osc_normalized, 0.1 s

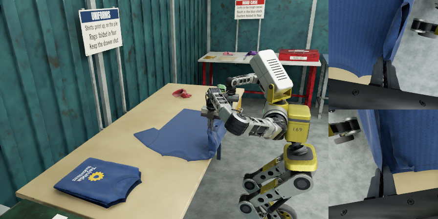R 346 -266 884, 0 0 -100, 100 -2 0, 4. L 382 208 956, 8 0 -100, -100 3 -8, 4. Base. Camera 90 1535 1620, 37 -85 -37, -93 -37 -5

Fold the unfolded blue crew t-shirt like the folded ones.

[0.000, 0.000, 0.000, 0.000, 0.000, 0.000, 1.00, 0.000, 0.000, 0.000, 0.000, 0.000, 0.000, 0.95, 0.000, 0.000, 0.000]
